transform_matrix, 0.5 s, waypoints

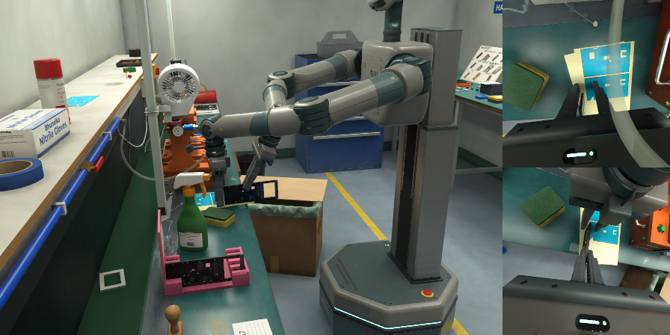R 637 237 66, 42 -12 -90, 4 -99 15, 5. L 733 228 13, -1 -1 -100, 8 -100 1, 34. Base. Camera 784 1658 632, -11 -94 -33, -99 13 -3
right matrix: 0.907 0.044 0.420 0.637 0.104 -0.987 -0.123 0.237 0.409 0.155 -0.899 0.066; gripper: 0.005
left matrix: 0.997 0.080 -0.013 0.733 0.080 -0.997 -0.009 0.228 -0.014 0.007 -1.000 0.013; gripper: 0.034
base: 0.000 0.000 0.000

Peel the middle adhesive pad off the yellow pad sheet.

right matrix: 0.911 -0.002 0.412 0.643 0.068 -0.986 -0.155 0.231 0.407 0.169 -0.898 0.064; gripper: 0.000
left matrix: 0.997 0.078 -0.027 0.732 0.078 -0.997 -0.011 0.227 -0.028 0.009 -1.000 0.001; gripper: 0.035
